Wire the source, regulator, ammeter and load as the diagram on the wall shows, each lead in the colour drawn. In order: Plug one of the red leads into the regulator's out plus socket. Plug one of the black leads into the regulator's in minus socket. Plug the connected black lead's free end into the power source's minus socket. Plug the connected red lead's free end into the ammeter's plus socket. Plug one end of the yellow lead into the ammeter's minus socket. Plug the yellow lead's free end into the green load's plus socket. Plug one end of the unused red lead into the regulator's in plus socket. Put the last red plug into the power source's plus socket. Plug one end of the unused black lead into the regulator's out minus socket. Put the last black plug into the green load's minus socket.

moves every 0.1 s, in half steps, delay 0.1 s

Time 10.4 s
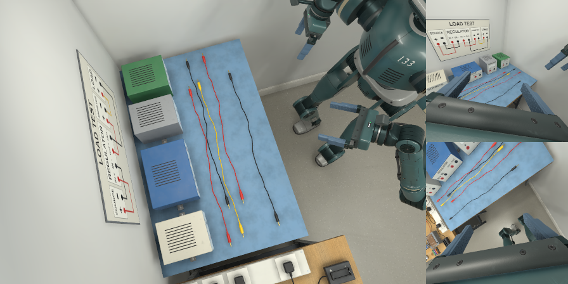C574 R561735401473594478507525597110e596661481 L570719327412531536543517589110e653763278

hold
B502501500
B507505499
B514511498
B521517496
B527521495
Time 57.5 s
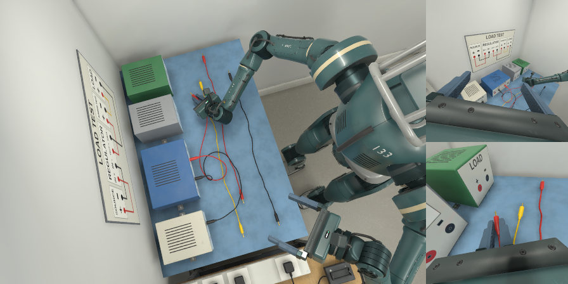C574 R462812386439557554566500575011e533750415 L531701257415531543549517585110e610745203

R506486471500466500500
R504490469500466500500
R503492468499464498500
R505492466499464498500
R508494467500466500500
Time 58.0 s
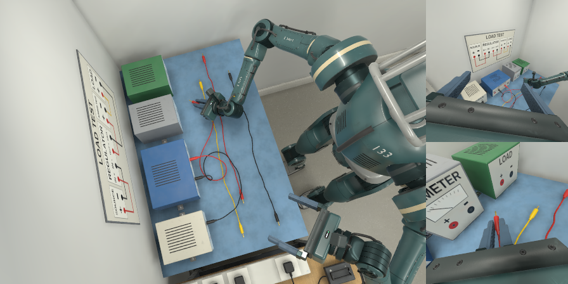C574 R464808377424557531538500593011e535744422 L531701257415531543549517585110e610745203

R506498465500466500500
R502500466499466498500
R496502468499466498500
R492502469500464500500
R487504470500464500500
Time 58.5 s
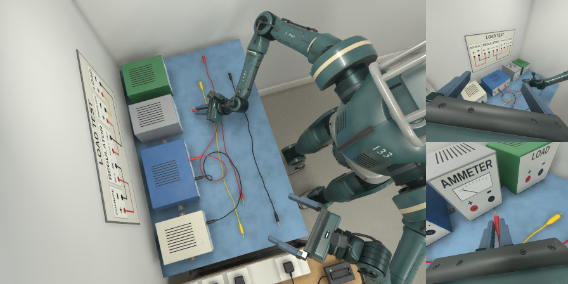C574 R464808368418557505505500600011e537740425 L531701257415531543549517585110e610745203

R482504473499466498500
R478506474499466498500
R478506477500466500500
R483504480500474500500
R488502487499482498500
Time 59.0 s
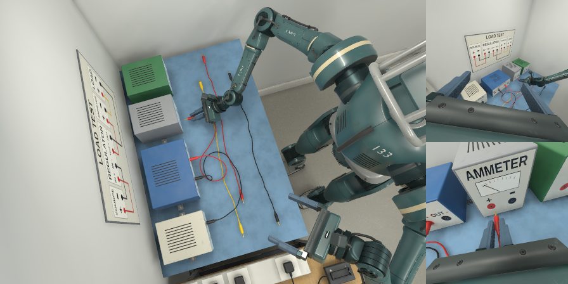C574 R459809361420557480475500597011e536737427 L531701257415531543549517585110e610745203

R494502492
R499502498500498500500
hold
R500500500
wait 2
R494498499498500507500
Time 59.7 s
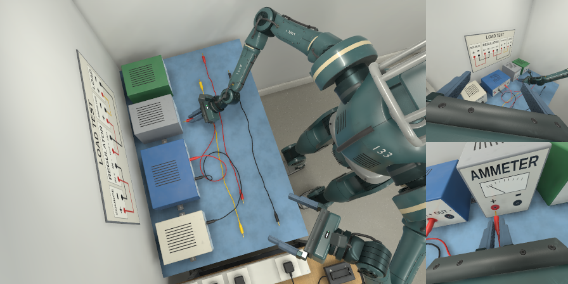C574 R458810360422557476471500596011e536737426 L531701257415531543549517585110e610745203

R489498498497500510500
R488500497498500507500
R489500496
R486500495
R485498496
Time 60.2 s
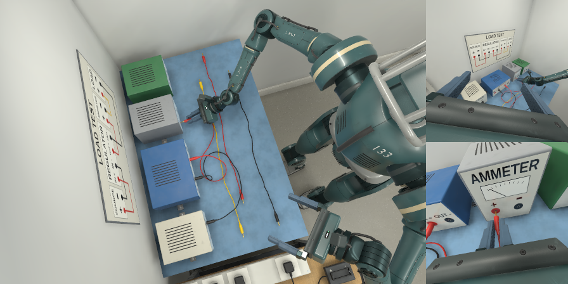C574 R455810359419553475471500596011e536739425 L531701257415531543549517585110e610745203

R488498497
hold
hold
hold
R486498495500500503500
R478500494
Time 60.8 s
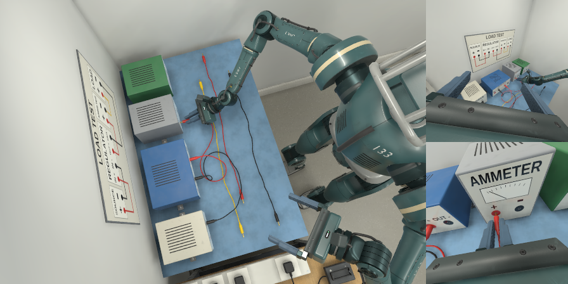C574 R454810359419553476471500596011e535740424 L531701257415531543549517585110e610745203

R474498492
R474498492
R473498490
R475498494498500504500
hold
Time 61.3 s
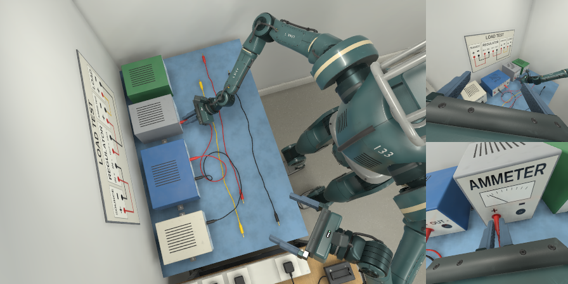C574 R451810358419554476471500596011e534740423 L531701257415531543549518585110e610745203

R484496495
R492498496
R502498499
R503498500
hold
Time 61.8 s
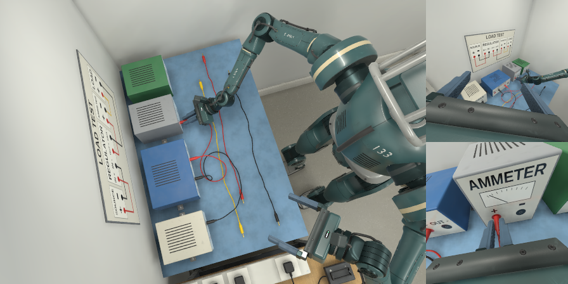C574 R451810358419553475471501596011e535740423 L530701257415531542549517586110e610745203

hold
R502498499500500500511
hold
hold
hold
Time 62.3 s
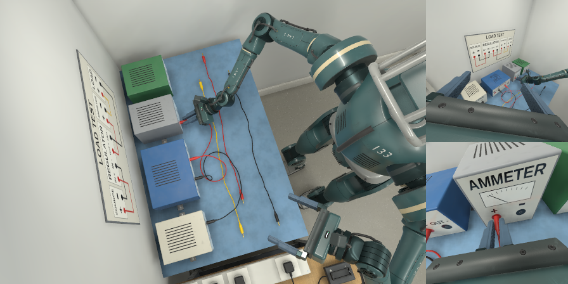C574 R451810358419553475472501596011e535741423 L530701257415531542549517585110e610745203

hold
R503498500
hold
hold
R511492504500500500504
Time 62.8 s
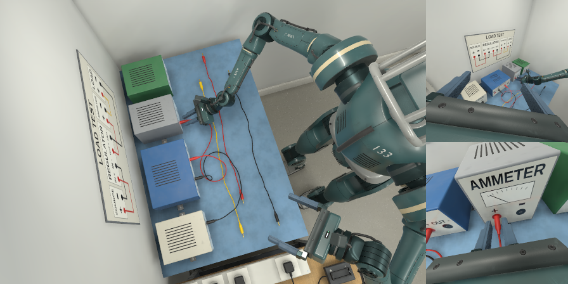C574 R452809358419552475471501596022e535740424 L531701257415531543549517585110e610745203

R527474512
R534470525500506500516
R530482537500518500500
R522494546500528500500
R516502548500532500500
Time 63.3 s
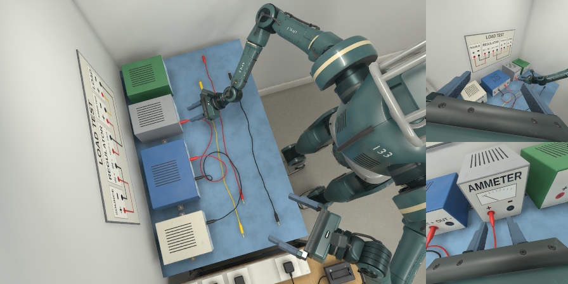C574 R459805366416553486483501599042e538735429 L531701257415531543549517585110e610745203

R514506549499536498500
R515508554500538497500
R515510556502536499500
R515510556500536500500
R516510555499538498500
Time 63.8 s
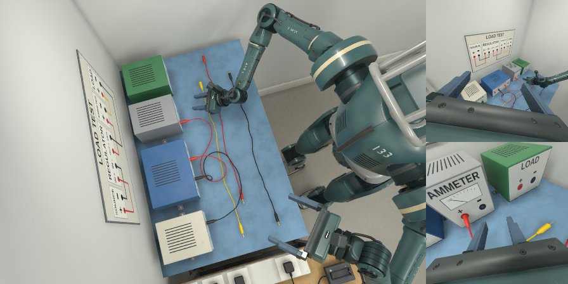C574 R463807381417554514518501598042e539736429 L531701257415531543549517585110e610745203

R516510555500536497500
R516510555502536499500
R516510555500536500500
R518510554499536498500
R517510550500534497500
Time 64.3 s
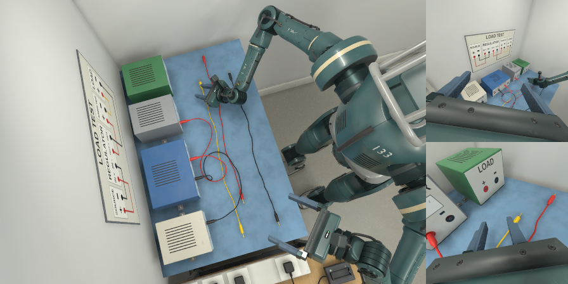C574 R468810397428556541550501586042e540738429 L531701257415531543549517585110e610745203

R514508539502526499500
R509504526500518500500
R504502512500510500500
hold
hold
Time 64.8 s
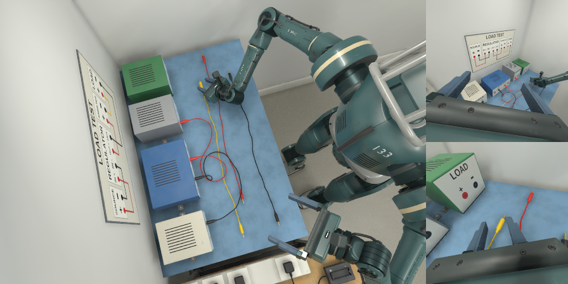C574 R470812403436557552563500578042e540740428 L531701257415531543549517585110e610745203

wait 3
R490520510500498500496
R482542519e494512489
R483548518
R488538511
R495524506
